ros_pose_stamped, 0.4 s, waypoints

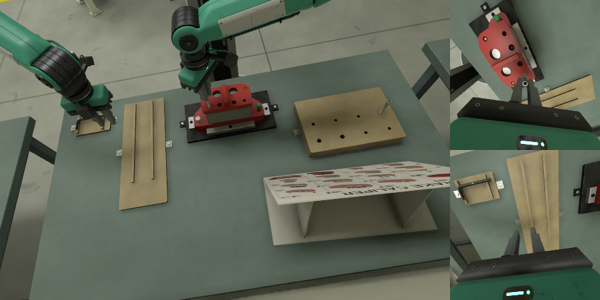R 410 -419 953, 0 0 -100, 13 99 0, 24. L 431 -120 972, 1 0 -100, 73 -69 1, 11. Base. Camera 918 -126 1541, -46 2 -89, 25 96 -11
right_pose: {position: {x: 0.4101, y: -0.4189, z: 0.9528}, orientation: {x: 0.064, y: 0.998, z: 0.001, w: 0.001}}
right_gripper: {position: 0.0237}
left_pose: {position: {x: 0.4311, y: -0.1202, z: 0.9724}, orientation: {x: 0.919, y: 0.395, z: 0.004, w: 0.003}}
left_gripper: {position: 0.0115}
base: {forward: 0.0000, left: 0.0000, turn_left: 0.000}

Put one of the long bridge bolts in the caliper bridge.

left_pose: {position: {x: 0.4306, y: -0.1192, z: 0.9370}, orientation: {x: 0.919, y: 0.395, z: 0.004, w: 0.004}}
left_gripper: {position: 0.0000}
base: {forward: 0.0001, left: 0.0001, turn_left: 0.000}
